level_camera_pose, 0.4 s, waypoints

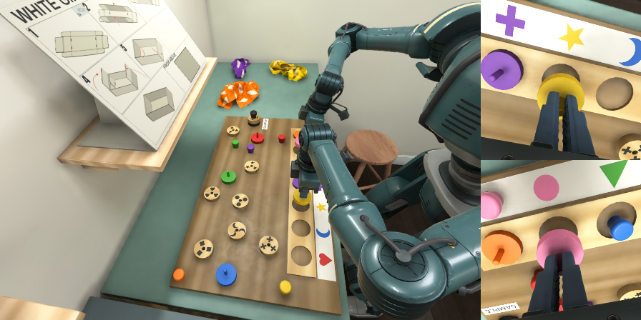R 186 567 635, -22 98 2, -16 -1 -99, 6. L 145 569 400, 0 100 0, -15 0 -99, 6. Base. Camera 658, -5 73 69, 100 6 0
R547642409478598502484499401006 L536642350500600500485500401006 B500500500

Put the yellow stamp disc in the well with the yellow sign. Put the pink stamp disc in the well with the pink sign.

R546646409478598502484499401000 L537647350500600500485500401000
